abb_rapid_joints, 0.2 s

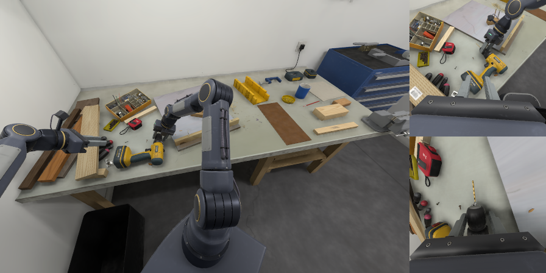R joints 47 43 22 83 -5 33 16, 558 -413 32, 42 28 -86, -65 -56 -51, 51. L joints -17 64 21 47 3 62 -67, 600 -170 219, -1 -69 -73, -100 2 0, 30. Torso joints 496. Camera 15 -69 707, 36 -55 -75, -84 -55 0
T_ROB_R: MoveAbsJ [47.2,43.4,22.0,83.5,-5.2,32.9,15.6], vmax, fine, tool0;
T_ROB_R: g_MoveTo 50.7;
T_ROB_L: MoveAbsJ [-16.7,63.9,21.4,46.5,2.7,61.6,-67.1], vmax, fine, tool0;
T_ROB_L: g_MoveTo 29.9;
Set_torso [495.8];

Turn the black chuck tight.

T_ROB_R: MoveAbsJ [28.4,43.8,6.0,77.5,-18.0,43.5,33.3], vmax, fine, tool0;
T_ROB_L: MoveAbsJ [-16.7,64.0,21.4,46.5,2.7,61.6,-67.1], vmax, fine, tool0;
